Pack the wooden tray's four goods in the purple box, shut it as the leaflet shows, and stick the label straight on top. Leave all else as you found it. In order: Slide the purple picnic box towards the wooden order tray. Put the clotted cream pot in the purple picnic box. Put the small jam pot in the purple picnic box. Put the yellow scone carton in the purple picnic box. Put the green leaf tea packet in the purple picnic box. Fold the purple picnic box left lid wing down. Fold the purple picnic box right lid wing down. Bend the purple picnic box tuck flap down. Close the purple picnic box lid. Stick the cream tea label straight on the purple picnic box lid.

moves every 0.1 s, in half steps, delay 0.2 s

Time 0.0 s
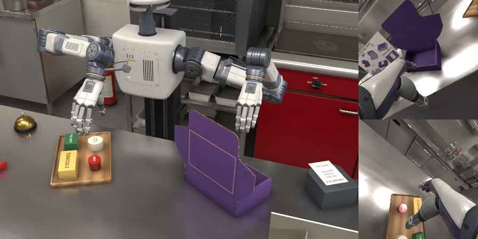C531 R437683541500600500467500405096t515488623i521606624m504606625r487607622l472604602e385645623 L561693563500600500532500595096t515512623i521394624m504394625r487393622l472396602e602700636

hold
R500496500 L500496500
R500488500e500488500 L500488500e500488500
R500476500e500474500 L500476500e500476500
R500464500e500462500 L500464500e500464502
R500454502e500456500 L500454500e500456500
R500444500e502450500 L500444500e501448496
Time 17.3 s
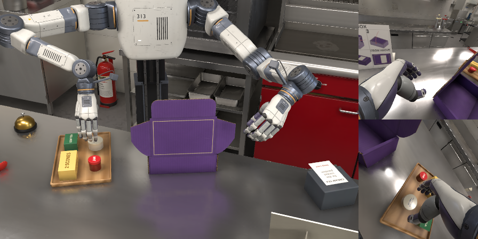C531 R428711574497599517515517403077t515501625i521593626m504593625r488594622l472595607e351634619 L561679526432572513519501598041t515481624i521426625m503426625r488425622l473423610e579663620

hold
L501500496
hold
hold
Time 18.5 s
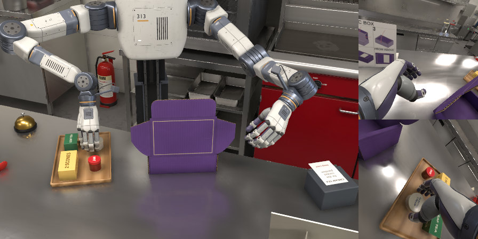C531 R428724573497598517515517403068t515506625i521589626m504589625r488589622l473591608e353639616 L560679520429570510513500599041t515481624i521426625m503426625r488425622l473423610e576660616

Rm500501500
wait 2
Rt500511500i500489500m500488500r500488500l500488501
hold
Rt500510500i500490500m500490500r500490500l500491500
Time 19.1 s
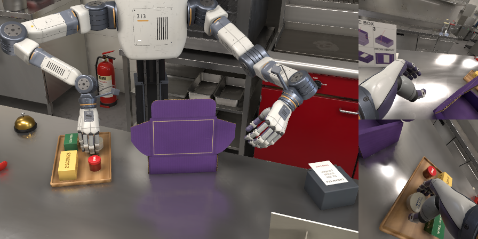C531 R428725573497599517515517403068t515505625i521588626m504588625r488589622l473591609e353640616 L560679520429569510513500599041t515481624i521426625m503426625r488425622l473423610e576660616

Rt500498500i500499500m500499500r500495500
Rt500509499i500494499m500498499r500496500l500497500
Rt501521496i500489498m500495498
Rt502531493i500484497m500492498
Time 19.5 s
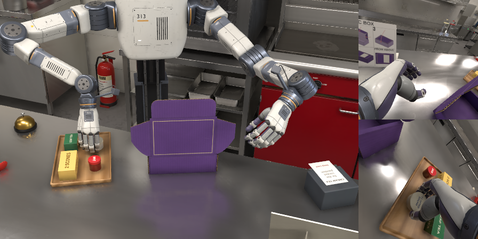C531 R428725573497599517515517403053t515511625i521579626m504579626r488576622l473579610e353640616 L560679520429569510513500599041t515481624i521426625m503426625r488425622l473423610e576660616

Rt502526494i499485497
R500486500i499482497m500489498r500496500l500496500
R499462498t502521496i499483497
R502436499t502518497i499485498m501490498
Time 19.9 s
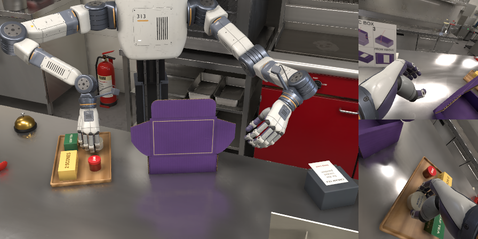C531 R428725573497599517515517403047t515517624i521579625m504579625r488574622l473576610e353640616 L560679520429569510513500599041t515481624i521426625m503426625r488425622l473423610e576660616

R510418502t502516497i499487498m501492498
R533422502t501514498i499488498e510466486 Le500500500
R566440501500502500500t501513499i500489499m500493499 L500500500
R595462500
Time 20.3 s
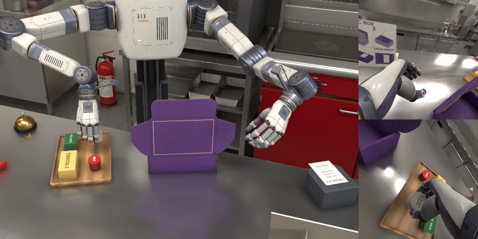C531 R429711573497599517514517402048t515515624i521579625m504578625r488570622l473573610e352634617 L560679520429569510513500599041t515481624i521426625m503426625r488425622l473423610e576660616

R609478499502502500500m500494499
R611486500i499491499
R613486502500502500500t500513499m501495499e605494422
R613486502t500512499e607488431
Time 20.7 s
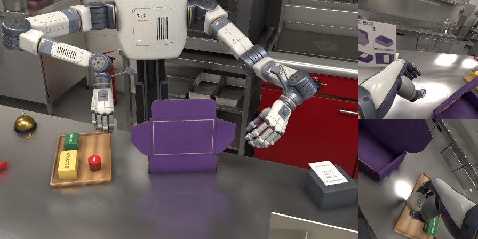C531 R448704573497598517513518402049t515514624i522578626m504577626r488570622l473573610e368632601 L560679520429569510513500599041t515481624i521426625m503426625r488425622l473423610e576660616

R613486502500502498500i500492499
R613488502500502500500t501512499
R613488502500502500500
R613486500498502500500t501511499i499492499
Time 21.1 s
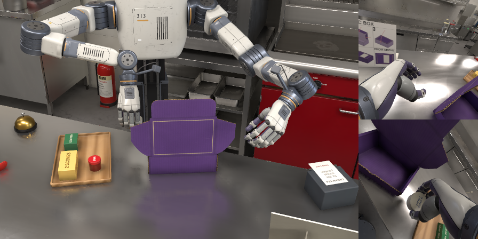C531 R474701574498598517512518402049t515514625i522578626m504577626r488570622l473573610e391630588 L560679520429570510513500599041t515481624i521426625m503426625r488425622l473423610e576660616

R613488502
R612492496500502498500
R610498487500504498500
R607506472
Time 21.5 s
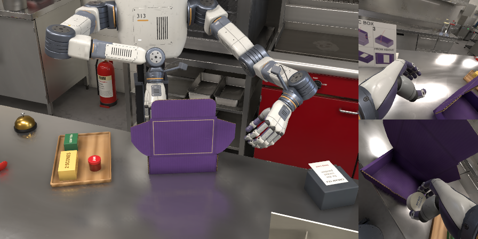C531 R494699574498599517511517402049t515514625i521578626m504577626r488570622l473573610e414631583 L560679520429569510513500599041t515481624i521426625m503426625r488425622l473423610e576660616

R601518463500502500500
R586522459
R566520464498502500500
R539512476
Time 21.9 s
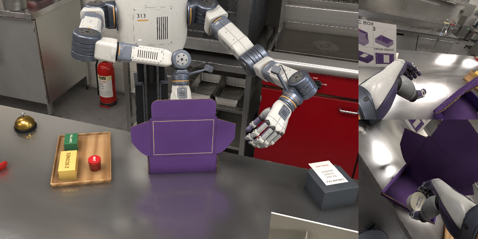C531 R516701569498598518509518402049t515514625i521578626m504577626r488570622l473573610e434634584 L560679520429570510513500599041t515481624i521426625m503426625r488425622l473423610e576660616

R515506489
hold
hold
hold
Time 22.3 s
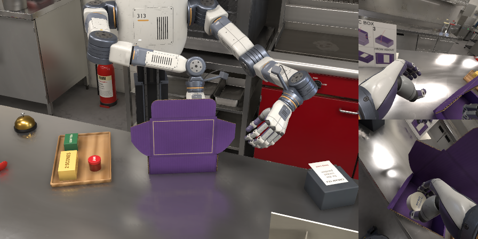C531 R524703565498598517508518402049t515514625i521578626m504577626r488570622l473573610e440636585 L560679520429569510513500599041t515481624i521426625m503426625r488425622l473423610e576660616

R501524496
R502548492
R501566494e503558505
R501568496e498576508
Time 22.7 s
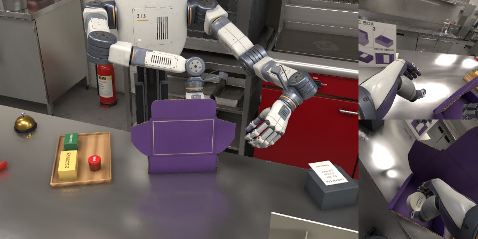C531 R523707564499599517508517402049t515514625i521578626m504577626r488570622l473573610e440638585 L560679520429569510513500599041t515481624i521426625m503426625r488425622l473423610e576660616

R500566500e502578511
R500558500e499566512
R500544502e497552512
R500532500e498538510
